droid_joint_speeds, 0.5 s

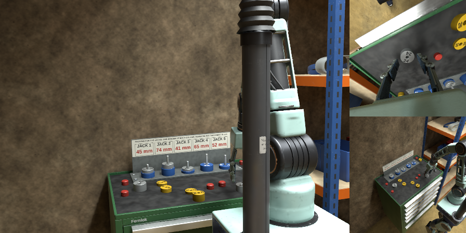R joints -6 10 -19 132 10 27 -12, 420 -75 60, 21 -2 -98, 15 99 1, 62. Torso joints 421. Base. Camera -647 432 440, 96 -23 -13, -24 -97 -3

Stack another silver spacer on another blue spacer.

[0.06, 0.12, 0.06, 0.03, 0.11, -0.14, -0.10, 0.55, 0.000, 0.000, 0.000, 0.000]
